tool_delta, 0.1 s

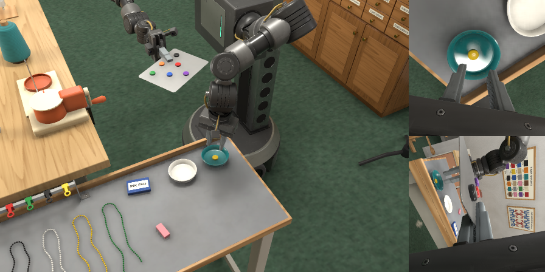R -122 756 1093, 47 0 -88, 0 -100 0, 1. L 35 883 820, -7 100 3, -92 -8 39, 32. Camera 946, 0 72 69, 100 0 0

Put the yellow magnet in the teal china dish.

R501501501499500500499 L484508480481500500500
